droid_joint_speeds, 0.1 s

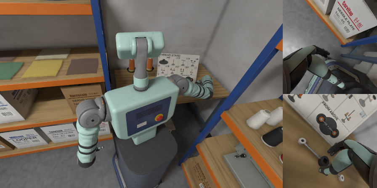R joints -14 59 27 53 94 -51 -15, 244 -773 789, 0 0 -100, 86 -51 0, 46, tips 13 10 105, 18 68 105, 4 68 105. L joints -10 18 -6 53 94 -47 31, 195 261 505, 7 -90 -43, -42 -42 81, 81, tips 13 10 103, 18 -89 104, 3 -89 105. Torso joints 263. Base. Camera -361 224 1657, 61 -36 -70, -46 -89 6

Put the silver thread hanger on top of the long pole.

[0.09, -0.06, -0.03, -0.12, -0.01, 0.05, -0.13, 0.43, 0.000, 0.000, 0.000, 0.000, 0.000, 0.000, 0.000, 0.000, 0.000, 0.00, 0.00, 0.00, 0.00, 0.00, 0.00, 0.00, 0.00, 0.000, 0.000, 0.000, 0.000, 0.000, 0.000, 0.000, 0.000, 0.000, 0.000, 0.000, 0.000, 0.00]
